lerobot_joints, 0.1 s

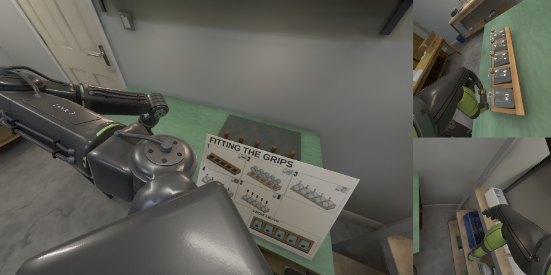R joints 123 40 -80 88 -93 97 -132, 505 -189 505, 0 0 -100, 100 0 0, 96, tips 15 -12 123, 21 106 124, 4 106 125, -13 107 122, -28 104 102. L joints 73 138 -103 126 67 -94 150, -18 576 135, 1 0 -100, 94 -35 1, 6, tips 18 -32 107, 18 -60 108, 6 -45 62, -10 -43 56, -22 -42 51. Torso joints 446. Base. Head 66 46. Camera 53 75 616, 28 63 -72, 91 -41 0
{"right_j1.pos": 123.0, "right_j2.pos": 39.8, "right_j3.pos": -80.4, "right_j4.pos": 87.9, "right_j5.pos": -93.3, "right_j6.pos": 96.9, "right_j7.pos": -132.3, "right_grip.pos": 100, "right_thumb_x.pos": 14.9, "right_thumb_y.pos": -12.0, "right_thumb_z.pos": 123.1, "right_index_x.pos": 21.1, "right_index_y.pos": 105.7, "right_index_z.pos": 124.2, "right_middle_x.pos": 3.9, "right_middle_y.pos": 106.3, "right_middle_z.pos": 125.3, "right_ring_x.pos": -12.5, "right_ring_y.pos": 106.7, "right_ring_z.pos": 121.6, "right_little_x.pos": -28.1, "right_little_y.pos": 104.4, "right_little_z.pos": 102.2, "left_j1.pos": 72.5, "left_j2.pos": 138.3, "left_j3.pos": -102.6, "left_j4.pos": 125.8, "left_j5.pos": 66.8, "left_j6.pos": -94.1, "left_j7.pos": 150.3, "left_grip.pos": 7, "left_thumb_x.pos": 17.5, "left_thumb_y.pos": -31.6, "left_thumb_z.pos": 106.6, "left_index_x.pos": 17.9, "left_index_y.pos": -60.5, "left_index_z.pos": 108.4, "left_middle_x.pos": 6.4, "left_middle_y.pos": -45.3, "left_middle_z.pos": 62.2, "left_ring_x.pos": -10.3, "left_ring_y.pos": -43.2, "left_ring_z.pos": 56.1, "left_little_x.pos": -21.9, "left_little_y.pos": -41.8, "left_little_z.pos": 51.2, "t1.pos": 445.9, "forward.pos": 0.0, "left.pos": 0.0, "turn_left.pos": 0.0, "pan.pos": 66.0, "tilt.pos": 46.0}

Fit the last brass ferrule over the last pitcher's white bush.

{"right_j1.pos": 123.0, "right_j2.pos": 39.8, "right_j3.pos": -80.4, "right_j4.pos": 87.9, "right_j5.pos": -93.3, "right_j6.pos": 96.9, "right_j7.pos": -132.3, "right_grip.pos": 100, "right_thumb_x.pos": 14.9, "right_thumb_y.pos": -12.0, "right_thumb_z.pos": 123.1, "right_index_x.pos": 21.1, "right_index_y.pos": 105.6, "right_index_z.pos": 124.3, "right_middle_x.pos": 3.9, "right_middle_y.pos": 106.3, "right_middle_z.pos": 125.3, "right_ring_x.pos": -12.6, "right_ring_y.pos": 106.7, "right_ring_z.pos": 121.6, "right_little_x.pos": -28.2, "right_little_y.pos": 104.3, "right_little_z.pos": 102.2, "left_j1.pos": 72.1, "left_j2.pos": 137.1, "left_j3.pos": -102.8, "left_j4.pos": 125.1, "left_j5.pos": 67.2, "left_j6.pos": -94.9, "left_j7.pos": 150.4, "left_grip.pos": 0, "left_thumb_x.pos": 17.2, "left_thumb_y.pos": -35.6, "left_thumb_z.pos": 104.6, "left_index_x.pos": 18.9, "left_index_y.pos": -53.5, "left_index_z.pos": 104.5, "left_middle_x.pos": 6.5, "left_middle_y.pos": -44.5, "left_middle_z.pos": 62.8, "left_ring_x.pos": -10.6, "left_ring_y.pos": -42.7, "left_ring_z.pos": 55.5, "left_little_x.pos": -21.2, "left_little_y.pos": -40.9, "left_little_z.pos": 51.0, "t1.pos": 445.9, "forward.pos": 0.1, "left.pos": 0.0, "turn_left.pos": 0.0, "pan.pos": 65.9, "tilt.pos": 46.0}
